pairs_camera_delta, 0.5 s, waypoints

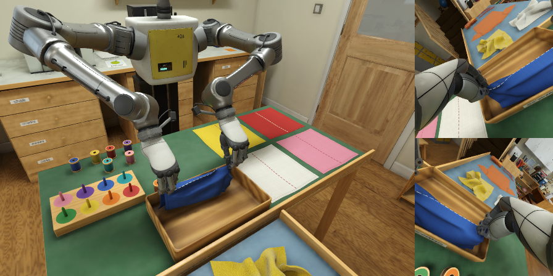R -109 139 670, -4 84 55, 54 48 -69, 0, tips 18 45 134, 25 50 135, 8 54 135, -11 51 131. L 73 81 772, -4 83 55, -54 -48 69, 0, tips 19 -50 133, 23 -63 134, 8 -54 135, -11 -55 132. Base. Camera 1360, 4 -84 -55

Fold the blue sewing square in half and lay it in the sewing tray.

R: position x=+12 y=+22 z=-9 rotation rx=-0.1 ry=+0.1 rz=-0.1 grip=+1 thumb thumb_x=+6 thumb_y=+40 thumb_z=-24 index index_x=-7 index_y=-21 index_z=-12 middle middle_x=-3 middle_y=-13 middle_z=-7 ring ring_x=+0 ring_y=+1 ring_z=+0 | L: position x=+12 y=+22 z=-10 rotation rx=-0.2 ry=+0.0 rz=+0.0 thumb thumb_x=+4 thumb_y=-35 thumb_z=-21 index index_x=-2 index_y=+18 index_z=-8 middle middle_x=-2 middle_y=+13 middle_z=-7 ring ring_x=+0 ring_y=-1 ring_z=+0 | base forward=+0 left=+0 turn_left=+0.0
